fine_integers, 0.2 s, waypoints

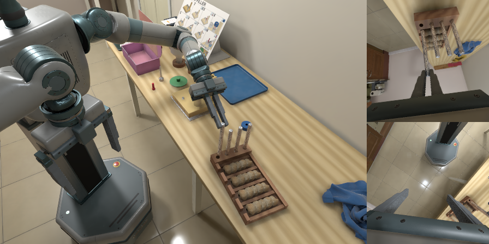R 495 -164 397, 0 0 -100, 0 100 0, 128. L 623 251 243, 74 -51 -45, 57 82 0, 13. Base. Camera 857 -304 872, -41 56 -72, 83 56 -3
49522,-16360,39739,-8,-31394,2,12800,62296,25132,24308,6135,19665,-3737,1332,0,0,0

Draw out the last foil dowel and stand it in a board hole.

49607,-16380,39695,-10,-31401,14,12800,61382,25746,22882,5917,19596,-3672,969,-2,-2,-3
